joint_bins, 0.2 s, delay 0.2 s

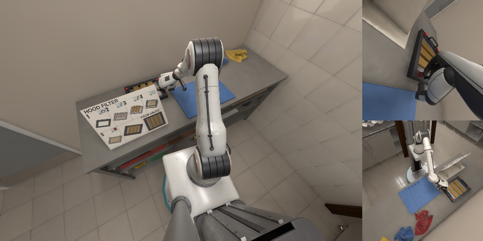R joints 9 43 94 -103 -50 47, 726 29 895, 36 -5 -93, 16 99 1, 11, tips 24 42 155, 26 87 152, 9 61 105, -14 57 93, -30 56 84. Torso joints 591. Base. Camera 4 136 1641, 48 -15 -87, -31 -95 0

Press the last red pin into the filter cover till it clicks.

128 129 127 128 128 128 28 128 128 128 127 130 129 128 128 128 128 128 128 128 128 128 128 128 128 128
